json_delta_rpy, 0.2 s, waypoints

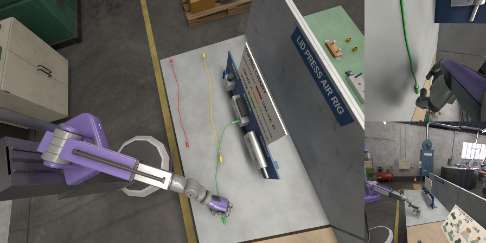R 544 -589 31, -22 -76 -61, 96 -28 0, 11, tips 17 27 104, 18 69 105, 6 36 86, -9 31 78, -19 32 70. Base. Camera 585 -406 980, 0 34 -94, 88 -44 -16

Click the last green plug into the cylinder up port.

{"arm": {"position": {"x": -3.3, "y": -11.7, "z": -3.8}, "rotation": {"roll": 0.0, "pitch": 0.0, "yaw": -0.1}, "thumb": {"thumb_x": 0.1, "thumb_y": 0.1, "thumb_z": 0.3}, "index": {"index_x": 0.0, "index_y": -0.4, "index_z": -0.1}, "middle": {"middle_x": 0.0, "middle_y": 0.2, "middle_z": 0.3}, "ring": {"ring_x": 0.3, "ring_y": -0.4, "ring_z": -0.8}, "little": {"little_x": 0.8, "little_y": -0.1, "little_z": -0.4}}}
